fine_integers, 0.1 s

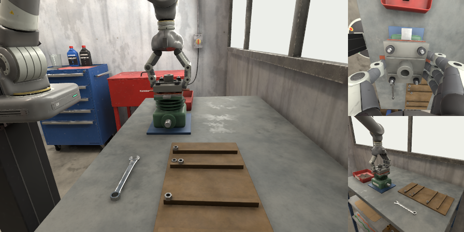R 564 45 173, 0 0 -100, 100 -6 0, 94, tips 0 -61 176, 30 56 178, 0 56 178, -30 56 178. Camera 608 -696 308, -4 94 -35, 100 3 -5
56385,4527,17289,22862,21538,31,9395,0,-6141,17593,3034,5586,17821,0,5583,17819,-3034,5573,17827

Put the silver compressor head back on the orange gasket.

56358,4537,17065,22847,21538,43,7897,0,-3308,17310,3034,3956,17724,0,4062,17726,-3034,3939,17727
